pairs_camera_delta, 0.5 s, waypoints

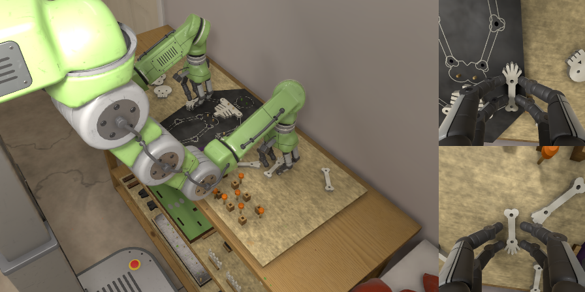R 167 52 1149, -2 69 72, -77 -47 43, 28, tips 18 -22 147, 18 22 146, -18 22 147, -18 -22 147. L -74 -161 1316, -2 69 72, -68 -54 50, 18, tips 18 17 146, 18 -17 146, -18 -12 146, -18 13 146. Base. Camera 893, 2 -69 -72

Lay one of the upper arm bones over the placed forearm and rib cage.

R: position x=+0 y=+4 z=+5 rotation rx=+0.0 ry=+0.1 rz=-0.1 grip=-19 thumb thumb_x=+0 thumb_y=+10 thumb_z=+0 index index_x=+0 index_y=-9 index_z=+0 middle middle_x=+0 middle_y=-7 middle_z=+0 ring ring_x=+0 ring_y=+7 ring_z=+0 | L: position x=+0 y=+7 z=+6 grip=-15 thumb thumb_x=+0 thumb_y=-2 thumb_z=-1 index index_x=+0 index_y=+2 index_z=-1 middle middle_x=+0 middle_y=+2 middle_z=-1 ring ring_x=+0 ring_y=-2 ring_z=-1 | base forward=+0 left=+0 turn_left=+0.0
